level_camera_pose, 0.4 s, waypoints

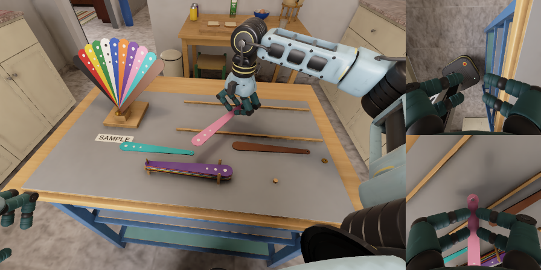R 105 378 444, 0 100 1, 72 0 -69, 6, tips 19 -11 109, 19 11 109, -19 13 109, -19 -13 109. L -339 370 84, 0 100 0, 13 0 99, 28, tips 19 22 109, 19 -22 109, -19 -22 109, -19 22 109. Head -24 48. Camera 458, 0 74 67, 100 0 0
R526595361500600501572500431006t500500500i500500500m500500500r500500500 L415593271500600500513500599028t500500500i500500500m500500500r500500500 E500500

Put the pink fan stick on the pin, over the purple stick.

R506595345500600500600500508000t500505497i500494496m500493496r500507496
